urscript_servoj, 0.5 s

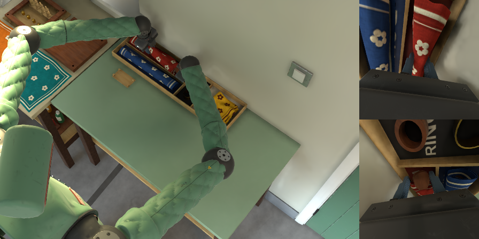R joints 67 8 -84 62 67 -54 -38, 952 178 31, 27 36 -89, -96 0 -29, 50. L joints 73 44 -92 72 76 -63 -57, 953 390 34, 19 0 -98, 98 1 19, 25. Torso joints 735. Base. Camera 16 -562 1809, 36 30 -88, 64 -77 0
servoj([1.1663, 0.1348, -1.4675, 1.0750, 1.1697, -0.9445, -0.6664]) # right
rq_move(139) # right
servoj([1.2706, 0.7618, -1.6030, 1.2509, 1.3238, -1.0994, -1.0027]) # left
rq_move(197) # left
set_torso([0.735])
set_base([0.000, 0.000, 0.0000])

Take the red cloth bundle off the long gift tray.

servoj([1.1777, 0.1126, -1.4764, 1.0459, 1.1848, -0.9984, -0.6633]) # right
rq_move(146) # right
rq_move(206) # left
set_base([0.000, 0.000, 0.0002])
